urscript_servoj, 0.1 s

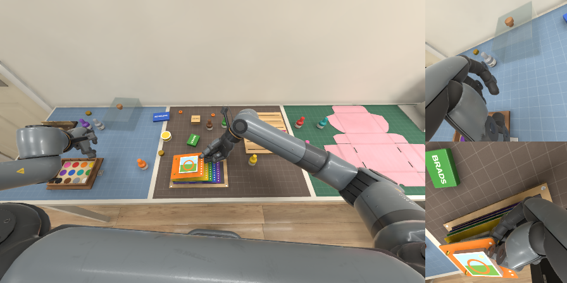R joints 36 37 -53 106 85 -75 121, 419 64 88, -48 85 -24, 10 -22 -97, 0, tips 17 43 122, 24 56 124, 6 55 124, -14 42 57. L joints 57 121 -106 134 18 -36 106, 402 466 132, -1 -1 -100, -85 -53 1, 15, tips 18 -24 107, 26 -68 109, 6 -44 75, -13 -40 66. Torso joints 698. Base. Head 4 56. Camera 121 5 641, 56 4 -83, 7 -100 0
servoj([0.6289, 0.6386, -0.9266, 1.8533, 1.4789, -1.3040, 2.1034]) # right
rq_move(255) # right
set_thumb([0.017, 0.043, 0.122]) # right
set_index([0.024, 0.056, 0.124]) # right
set_middle([0.006, 0.055, 0.124]) # right
set_ring([-0.014, 0.042, 0.057]) # right
servoj([0.9937, 2.1202, -1.8545, 2.3454, 0.3122, -0.6346, 1.8575]) # left
rq_move(214) # left
set_thumb([0.018, -0.024, 0.107]) # left
set_index([0.026, -0.068, 0.109]) # left
set_middle([0.006, -0.044, 0.075]) # left
set_ring([-0.013, -0.040, 0.066]) # left
set_torso([0.698])
set_base([0.000, 0.000, 0.0000])
set_head([0.0679, 0.9767])

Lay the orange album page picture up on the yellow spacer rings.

servoj([0.6253, 0.6354, -0.9305, 1.8451, 1.4750, -1.2993, 2.0962]) # right
set_thumb([0.021, 0.069, 0.108]) # right
set_index([0.023, 0.040, 0.116]) # right
set_middle([0.006, 0.040, 0.116]) # right
set_ring([-0.013, 0.042, 0.057]) # right
set_base([0.000, 0.000, -0.0001])
